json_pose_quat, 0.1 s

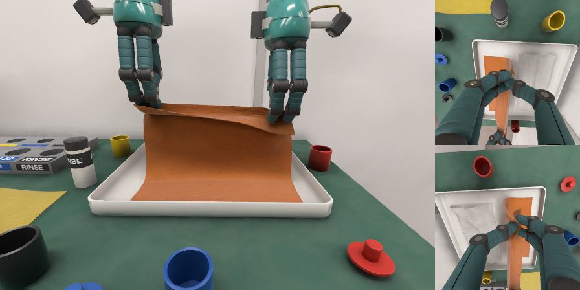R 517 -93 941, 0 -1 -100, -100 2 0, 0, tips 0 7 140, 12 21 146, -12 19 146. L 519 104 957, 0 1 -100, 100 -3 0, 0, tips 0 4 141, 12 -2 144, -12 -4 145. Base. Head 0 20. Camera 195 0 1002, 94 0 -34, 0 -100 0
{"right": {"position": [0.517, -0.093, 0.941], "rotation": [0.003, 0.701, -0.714, 0.001], "gripper": 0.000, "thumb": [0.000, 0.007, 0.140], "index": [0.012, 0.021, 0.146], "middle": [-0.012, 0.019, 0.146]}, "left": {"position": [0.519, 0.104, 0.957], "rotation": [0.003, -0.717, -0.698, -0.002], "gripper": 0.000, "thumb": [0.000, 0.004, 0.141], "index": [0.012, -0.002, 0.144], "middle": [-0.012, -0.004, 0.145]}, "base": [0.000, 0.000, 0.000], "head": [-0.001, 0.350]}

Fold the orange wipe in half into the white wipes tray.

{"right": {"position": [0.530, -0.093, 0.926], "rotation": [0.002, 0.700, -0.714, 0.002], "thumb": [0.000, 0.026, 0.126], "index": [0.012, -0.003, 0.137], "middle": [-0.012, -0.002, 0.137]}, "left": {"position": [0.532, 0.104, 0.943], "rotation": [0.002, -0.716, -0.698, -0.003], "thumb": [0.000, -0.017, 0.128], "index": [0.012, 0.016, 0.133], "middle": [-0.012, 0.017, 0.133]}}
